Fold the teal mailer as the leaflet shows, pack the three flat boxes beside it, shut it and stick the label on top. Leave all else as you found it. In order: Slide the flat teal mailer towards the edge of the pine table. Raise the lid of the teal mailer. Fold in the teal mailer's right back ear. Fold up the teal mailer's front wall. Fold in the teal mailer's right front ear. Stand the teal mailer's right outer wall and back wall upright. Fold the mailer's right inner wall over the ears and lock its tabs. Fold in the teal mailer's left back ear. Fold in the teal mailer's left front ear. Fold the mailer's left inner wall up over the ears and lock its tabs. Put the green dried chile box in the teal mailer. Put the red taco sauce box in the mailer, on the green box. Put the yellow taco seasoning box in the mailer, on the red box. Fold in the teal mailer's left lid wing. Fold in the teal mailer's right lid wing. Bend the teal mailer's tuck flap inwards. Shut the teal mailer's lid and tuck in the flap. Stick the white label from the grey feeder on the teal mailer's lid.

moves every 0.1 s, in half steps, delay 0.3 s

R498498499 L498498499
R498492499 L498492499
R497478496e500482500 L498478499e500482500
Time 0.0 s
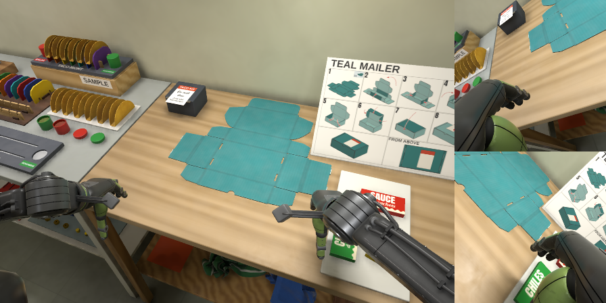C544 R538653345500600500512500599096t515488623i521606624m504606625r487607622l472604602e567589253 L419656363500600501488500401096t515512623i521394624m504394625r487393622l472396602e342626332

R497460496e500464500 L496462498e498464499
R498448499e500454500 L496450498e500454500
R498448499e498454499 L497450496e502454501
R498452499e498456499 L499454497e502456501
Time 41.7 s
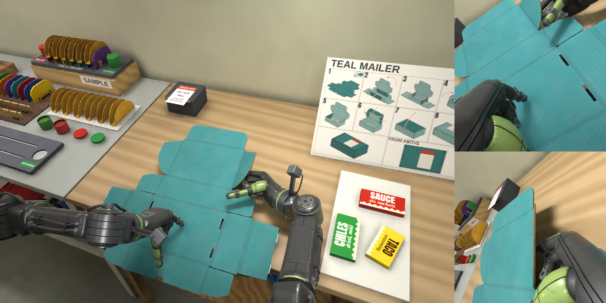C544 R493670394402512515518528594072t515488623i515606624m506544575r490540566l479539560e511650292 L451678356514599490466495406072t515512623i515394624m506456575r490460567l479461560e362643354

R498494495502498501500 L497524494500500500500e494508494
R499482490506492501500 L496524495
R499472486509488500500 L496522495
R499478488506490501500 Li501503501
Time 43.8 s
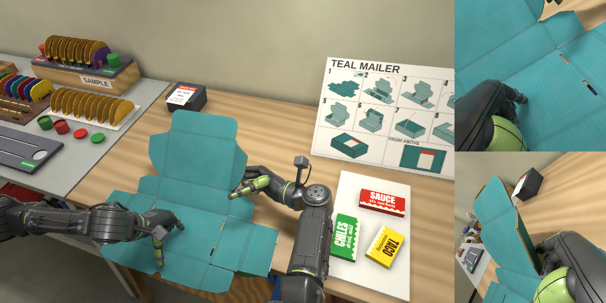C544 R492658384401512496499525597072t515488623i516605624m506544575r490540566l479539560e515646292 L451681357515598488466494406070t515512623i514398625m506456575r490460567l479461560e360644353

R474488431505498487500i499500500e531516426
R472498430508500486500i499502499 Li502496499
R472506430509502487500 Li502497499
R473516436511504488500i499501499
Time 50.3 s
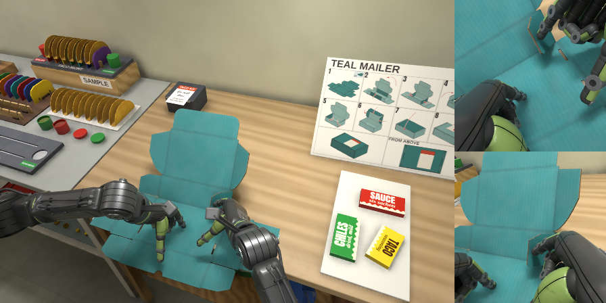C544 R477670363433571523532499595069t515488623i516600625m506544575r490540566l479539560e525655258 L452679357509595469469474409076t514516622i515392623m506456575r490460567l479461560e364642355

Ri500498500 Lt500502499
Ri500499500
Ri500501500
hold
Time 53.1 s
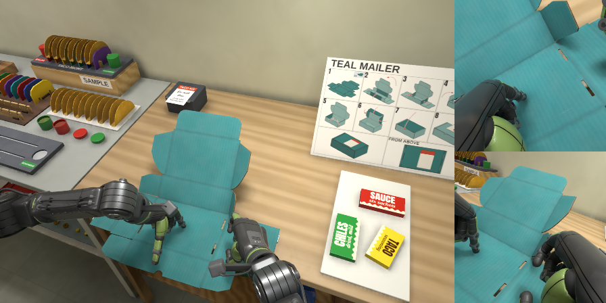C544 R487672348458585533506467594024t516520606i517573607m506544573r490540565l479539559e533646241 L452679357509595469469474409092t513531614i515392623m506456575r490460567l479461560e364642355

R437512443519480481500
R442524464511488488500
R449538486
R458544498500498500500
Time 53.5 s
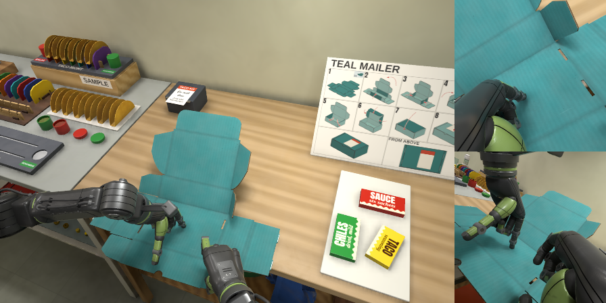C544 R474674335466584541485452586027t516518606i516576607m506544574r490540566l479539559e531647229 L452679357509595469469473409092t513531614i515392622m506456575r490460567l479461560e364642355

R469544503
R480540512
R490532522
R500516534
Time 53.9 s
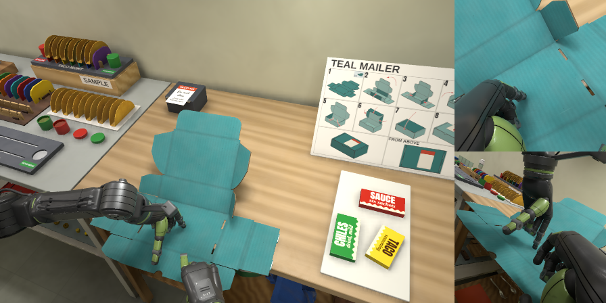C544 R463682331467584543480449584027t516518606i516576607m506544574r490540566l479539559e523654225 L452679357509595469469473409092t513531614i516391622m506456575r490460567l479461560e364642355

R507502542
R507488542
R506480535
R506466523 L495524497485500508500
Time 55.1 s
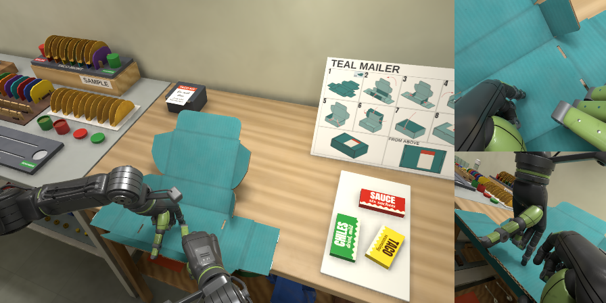C544 R464673346467584543480450584029t517516608i516576607m506544574r490540566l479539559e523658240 L452676357505590457470460413093t513531614i516389621m506456575r490460567l479461560e367640356

R508488527t498503498
R506492519t498503498
hold
Rt498502498
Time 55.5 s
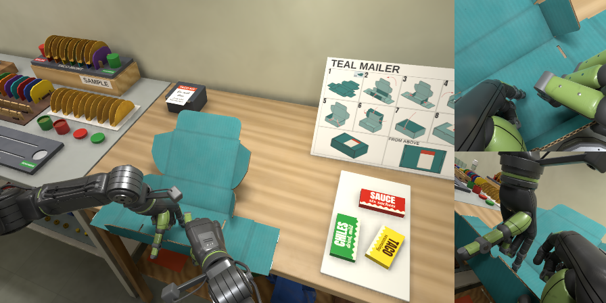C544 R466670352467584543480449584028t517517607i516576607m506544574r490540566l479539559e525657246 L452676357505590457470460413093t513531614i516389621m506456575r490460567l479461560e367640356

hold
Lt508499501
Rt498500499 Lt507491506
Lt505481509
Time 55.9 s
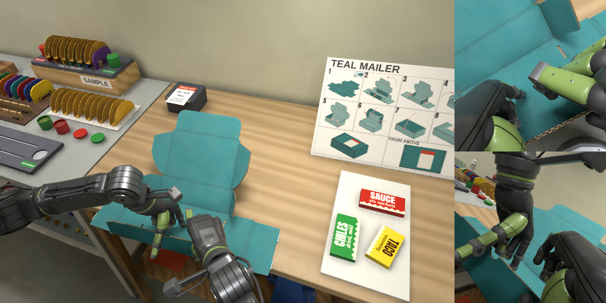C544 R467669353467584543480450584026t516519606i516576607m506544574r490540566l479539559e525656248 L452676357505590457470460413093t513531614i516389621m506456575r490460567l479461560e367640356

Lt499482507
Lt498472506
Rt498499499 Lt499468504
Rt498499500 Lt501472502
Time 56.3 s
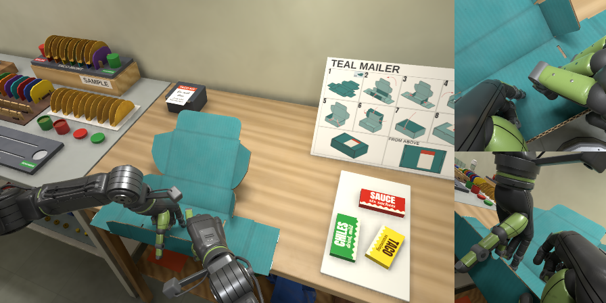C544 R467669353467584543480450584026t516519606i516576607m506544574r490540566l479539559e525656248 L452676357505590457470460413080t520517621i516389621m506456575r490460567l479461560e367640356

Lt501480499
hold
hold
Lt500495499
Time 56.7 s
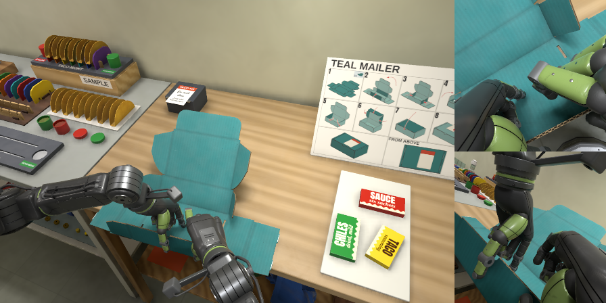C544 R467669353467584543480449584027t516518606i516576607m506544574r490540566l479539559e525656248 L452676357505590457470460413045t518483626i516389621m506456575r490460567l479461560e367640356

Lt500496500
hold
Lt500496500
Lt502495499
Lt505496499
Lt507497499
Rt498499500 Lt508497500
Lt507497499
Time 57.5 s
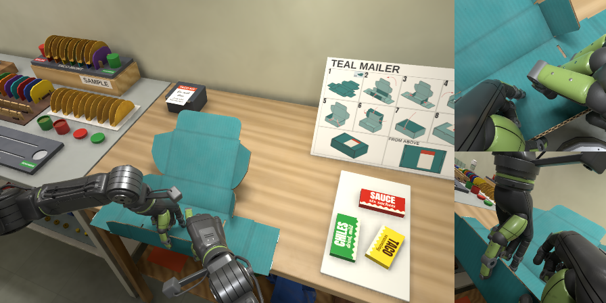C544 R467669353467584543480449584027t516518606i516576607m506544574r490540566l479539559e525656248 L452676357505590457470460413035t519472625i516388621m506456575r490460567l479461560e367640356

hold
hold
R498506487t499500499
R499508472t500501499
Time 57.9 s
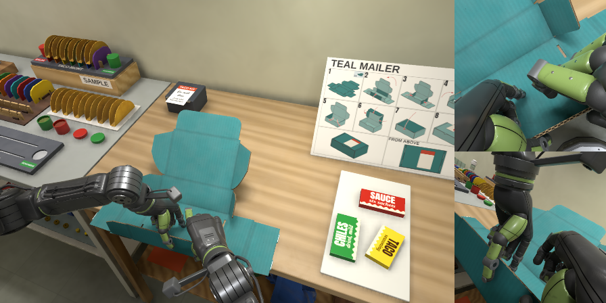C544 R467669353467584543480449584028t515517607i516576607m506544574r490540566l479539559e525656248 L452676357505590457470460413035t526473625i516388621m506456575r490460567l479461560e367640356

R517506464t501500500
R540506465499502502500t502500500
R549508476491504509500
R547510489480508516500
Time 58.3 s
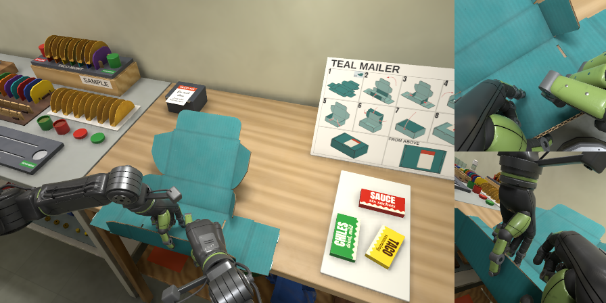C544 R467670349467584543480449584027t515518606i516576607m506544574r490540566l479539559e525656245 L452676357505590457470460413036t527473625i516388621m506456575r490460567l479461560e367640356

R546510500476512519500
R543510500475512521500
R542510502475512521500
R541506508478512520500
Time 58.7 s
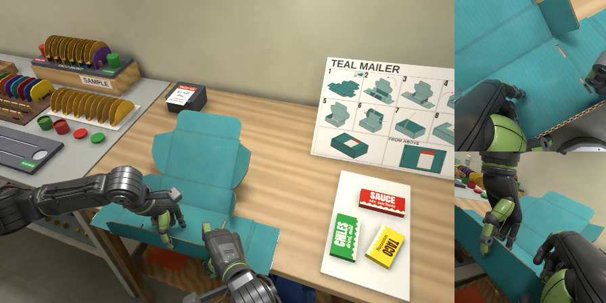C544 R477672344462585537488456589027t516518606i516576607m506544574r490540566l479539559e532648238 L452676357505590457470460413036t527473624i516387621m506456575r490460567l479461560e367640356

R532500529
R522494548500502504500
R505492557507502504500
R492492557510502503500
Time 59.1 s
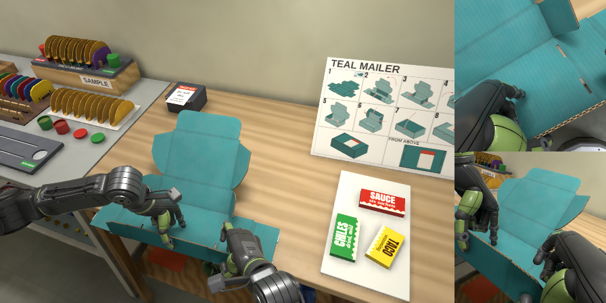C544 R485673344452584527501470595027t516518606i516576607m506544574r490540566l479539559e536642238 L452676357505590457470460413036t527473624i516387621m506456575r490460567l479461560e367640356

R478492554509502500500
R464494549508504502500
R452496538505508503500
R446496525503510504500
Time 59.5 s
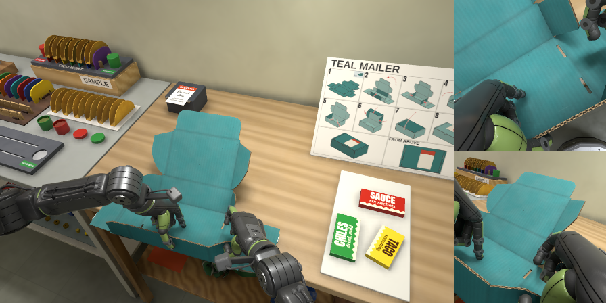C544 R486672356451581531503466594028t516517607i516576607m506544574r490540566l479539559e534645246 L452676357505590457470460413036t527473624i516388621m506456575r490460567l479461560e367640356

R443500513491512504500 Lt498496499i500502501
R450506505481512506500 Lt496496499
R468504501484508505500 Lt496495499
Lt497495499i500502501
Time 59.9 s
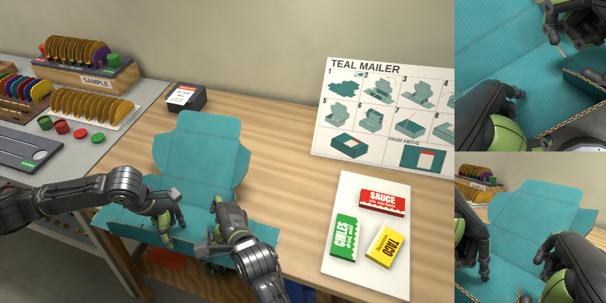C544 R476671363451579536509463593027t515517606i516576607m506544574r490540566l479539559e526655253 L452676357505590457470460413036t527473624i516388621m506456575r490460567l479461560e367640356

hold
Rt502498500
R502500501503498499500t502493504i499506505
R523494503511496497500t502485515i499514517
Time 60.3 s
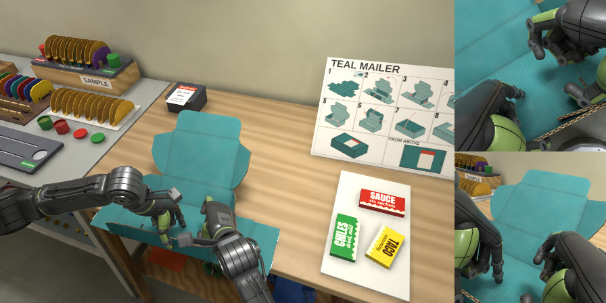C544 R471671363450581531514472595026t515519606i516576607m506544574r490540566l479539559e521660257 L452676357505590457470461413037t523474624i515387621m506456575r490460567l479461560e367640356

R547488505517492493500t500475517i499524516
R560488498513490493500t498471508i500519508
R560488489505490496500t501482501i501509500
R557490479499496497500t500494500i501504499
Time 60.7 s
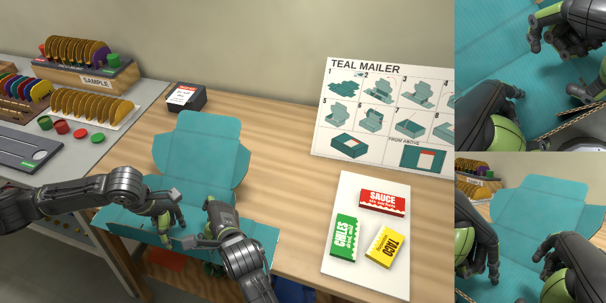C544 R474670363451580534511467594042t517509618i515588621m506544574r490540566l479539559e522659256 L452676357505590457470461413037t523474624i516387621m506456575r490460567l479461560e367640356

R552490467494502499500t499500500
R547490455491512500500
R546490448491520500500t499501500
R547490443493524501500
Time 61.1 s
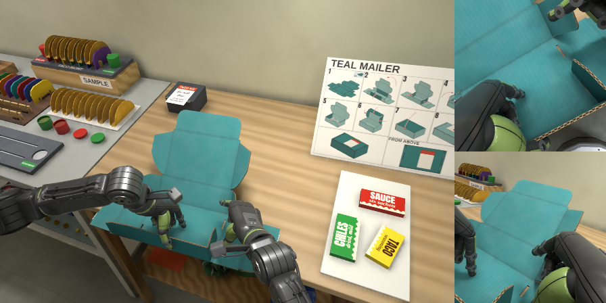C544 R487668360451580534505463593072t516486623i515602625m506544574r490540566l479539559e532648251 L452676357505590457470460413037t522474624i515387621m506456575r490460567l479461560e367640356

R547492446493524501500
R554498459495526502500
R566504474498528504500
R578512490503530504500e496488461
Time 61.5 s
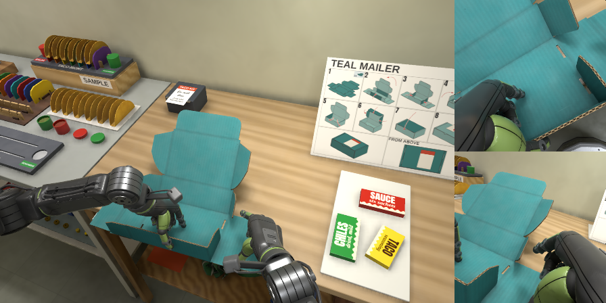C544 R497666348456582537520469593072t515487623i515605624m506544574r490540566l479539559e536641237 L452676357505590457470460413037t522474624i515387621m506456575r490460567l479461560e367640356

R587520504507532504500
R577532510512530504500
R560542507515528506500
R536550506516522504500
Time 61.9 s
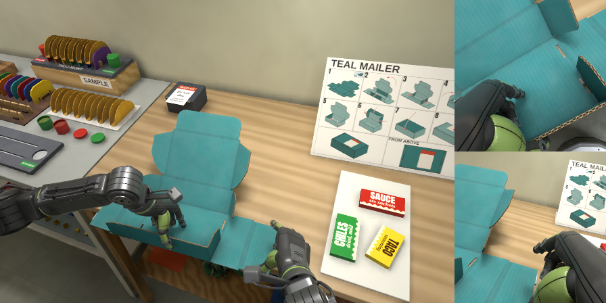C544 R513667343463581546540469586072t515487623i515605624m506544574r490540566l479539559e537636226 L452676357505590457470460413037t523474624i515387620m506456575r490460567l479461560e367640356

R515550506513514500500
R496544507512508499500
R484532509509506500500
R475514512501504503500
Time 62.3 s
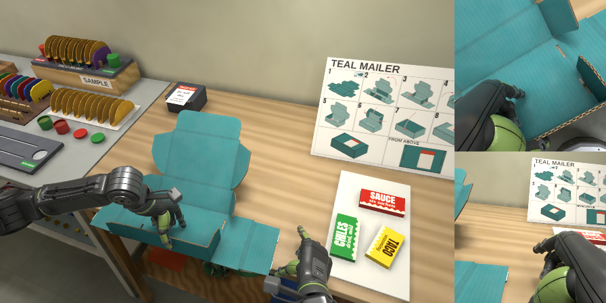C544 R525676344470574561556462574072t515487623i515605624m506544574r490540566l479539559e528647222 L452676357505590457470460413037t523473624i515387620m506456575r490460567l479461560e367640356

R475494514493502505500
R483466516484502512500
R490446515478504520500
R483438518473504524500t504500501
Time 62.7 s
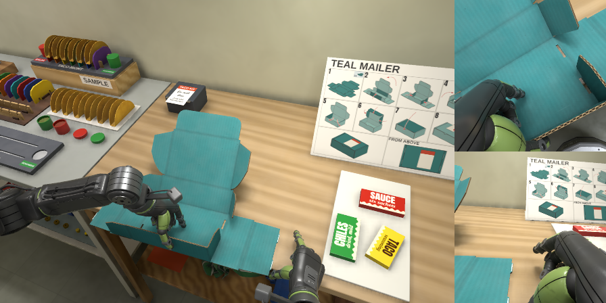C544 R522681346471571564559460570072t515487623i515605624m506544574r490540566l479539559e518657222 L452676357505590457470460413037t523473624i515387620m506456575r490460567l479461560e367640356

R473438524472500526500t505500501
R462442529477492526500
R452450533481484526500t505501501
R447464540482482525500
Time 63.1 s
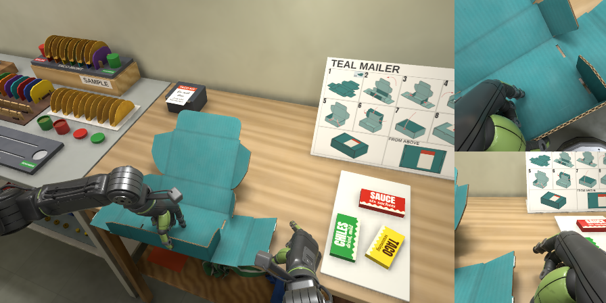C544 R518671348462576553565481574072t512487623i515605624m506544574r490540566l479539559e524654228 L452676357505590457470460413037t522473624i515387620m506456575r490460567l479461560e367640356

R447480544482482525500
R455504546488488530500
R467526548494496533500
R476538548496500537500
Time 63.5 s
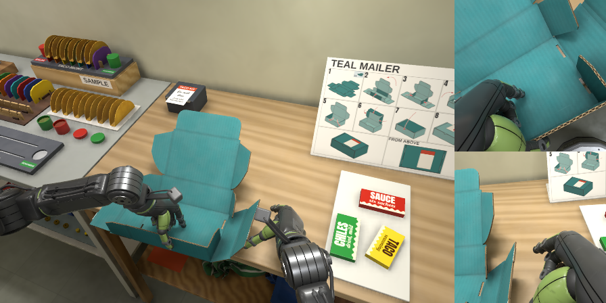C544 R507661355442573537557504582072t516487623i515605624m506544574r490540566l479539559e531650243 L452676357505590457470460413037t522473624i515387620m506456575r490460567l479461560e367640356

R479540548497500535500
R478538545500494530500t501501500
R476538544502486522500
R475534541506476510500
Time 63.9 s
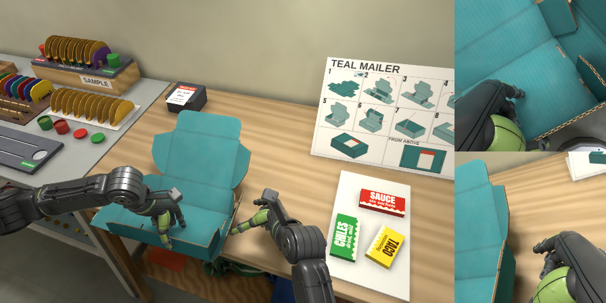C544 R500666364424557530550522584072t516487623i515605624m506544574r490540566l479539559e527654255 L452676357505590457470460413037t522474624i515387621m506456575r490460567l479461560e367640356

R476530537508468502500t501503501
R479516527506466501500t500503501
R479506518503466504500t500503500
R478500511503468504500t500502500
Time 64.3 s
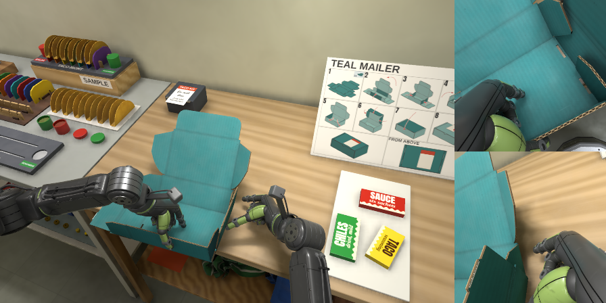C544 R494673373413546519534526591073t516486622i515605624m506544574r490540566l479539559e521658265 L452676357505590457470460413037t522474624i515387621m506456575r490460567l479461560e367640356

R479498505506470501500t500500499
R482492488518484501500t500497499
R480484469528496499500t500496499
R479484459527502496500
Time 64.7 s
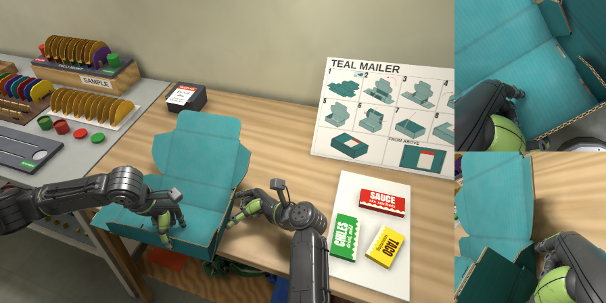C544 R490674375410543498509523597073t515487621i515606624m506544574r490540566l479539559e517655277 L452676357505590457470460413037t522474624i515387621m506456575r490460567l479461560e367640356

R480486462519502494500
R486490476509502496500
Ri502498501
Rt503500500
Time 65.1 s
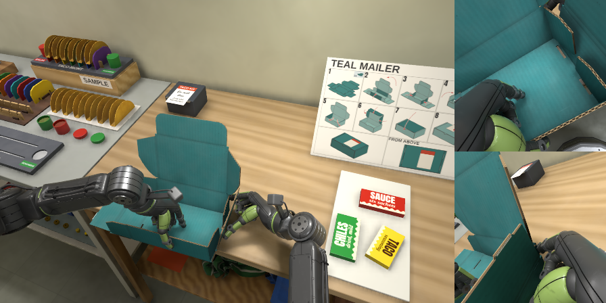C544 R487672369410544502505506600077t513483620i514607623m506544574r490540566l479539559e517659272 L452676357505590457470460413036t522474624i515388621m506456575r490460567l479461560e367640356

R494498499t504500500i503497501
R495498502
R499500511498498499500i503497501
R504502518494498499500t504500500
R500500516493506501500i501498501
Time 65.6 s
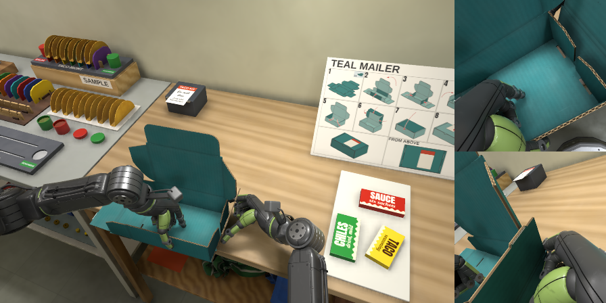C544 R487672367411545503506504600077t513483620i514607623m506544574r490540566l479539559e517660267 L452676357505590457470460413037t522474624i515388621m506456575r490460567l479461560e367640356

R495498509493512501500
R494498503496510500500
Ri500499501
Ri499499500
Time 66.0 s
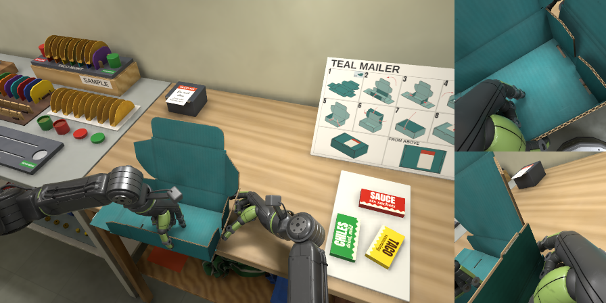C544 R487672370411545502506507600079t515481619i517605624m506544574r490540566l479539559e517659271 L452676357505590457470460413037t522474624i515388621m506456575r490460567l479461560e367640356

Ri499498500
Ri499498500
hold
Ri499501499
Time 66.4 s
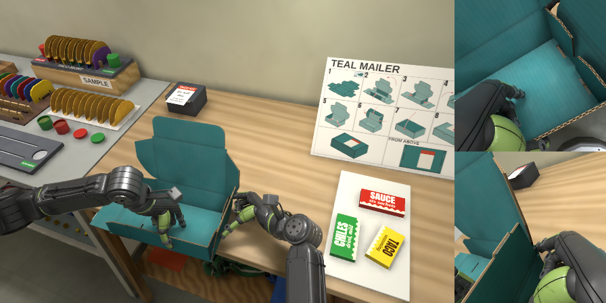C544 R487672370411545505510509599079t515481619i516606624m506544574r490540566l479539559e517660269 L452676357505590457470460413037t522474624i515388621m506456575r490460567l479461560e367640356

Ri499502499
R497500501
R496492503486498501500i499503499
R498484504470496502500t502502501
R500478504462496502500t502501501i500503498
